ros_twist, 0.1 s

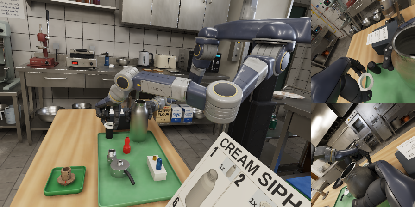R 477 4 956, 27 95 -17, 96 -28 0, 77, tips 15 4 125, 21 100 126, 4 93 126, -12 97 122, -28 97 106. L 599 25 937, 0 0 -100, -49 87 0, 45, tips 15 -16 124, 24 -77 125, 6 -76 125, -10 -42 59, -21 -40 54. Base. Camera 664 758 1266, -30 -90 -30, -95 29 9

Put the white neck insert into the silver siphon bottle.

right_twist: {linear: {x: 0.000, y: 0.000, z: 0.000}, angular: {x: 0.00, y: 0.00, z: 0.00}}
right_gripper: {position: 0.089}
right_thumb: {thumb_x: 0.000, thumb_y: -0.043, thumb_z: 0.000}
right_index: {index_x: 0.001, index_y: 0.027, index_z: -0.008}
right_middle: {middle_x: 0.000, middle_y: 0.016, middle_z: 0.000}
right_ring: {ring_x: 0.000, ring_y: 0.000, ring_z: 0.000}
right_little: {little_x: 0.001, little_y: 0.010, little_z: -0.007}
left_twist: {linear: {x: -0.108, y: -0.028, z: 0.199}, angular: {x: 0.00, y: 0.00, z: 0.00}}
left_gripper: {position: 0.030}
left_thumb: {thumb_x: -0.002, thumb_y: 0.016, thumb_z: 0.001}
left_index: {index_x: 0.000, index_y: 0.000, index_z: 0.000}
left_middle: {middle_x: 0.000, middle_y: 0.000, middle_z: 0.000}
left_ring: {ring_x: 0.000, ring_y: -0.009, ring_z: -0.014}
left_little: {little_x: -0.003, little_y: -0.006, little_z: -0.011}
cmd_vel: {linear: {x: 0.000, y: 0.000}, angular: {z: 0.00}}
